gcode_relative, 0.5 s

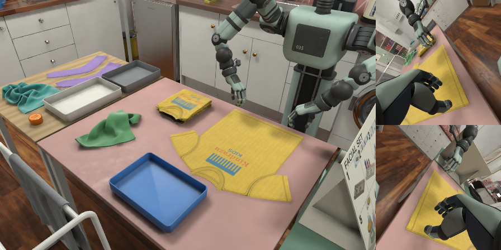R 463 -150 873, -1 0 -100, 33 95 0, 39, tips 13 14 104, 17 65 105, 3 67 105, -10 66 102. L 466 135 874, -1 0 -100, -31 95 1, 37, tips 12 -15 104, 17 -64 105, 4 -66 105, -10 -66 102. Base. Camera 1446 357 1534, -63 -50 -59, -62 78 0

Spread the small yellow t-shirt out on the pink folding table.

T1 G91 G1 X-0.8 Y2.6 Z-19.9 A-0.5 B0.0 C2.9 S35.5
T1 M100 (thumb) 0.1 -4.1 0.1
T1 M100 (middle) -0.3 -1.0 0.0
T2 G91 G1 X-2.0 Y0.0 Z-20.4 A0.0 B0.1 C-2.5 S36.4
T2 M100 (thumb) -0.3 5.3 0.1
T2 M100 (index) 0.0 -2.5 0.0
T2 M100 (middle) 0.0 -0.8 0.0
T2 M100 (ring) 0.0 -0.8 0.0
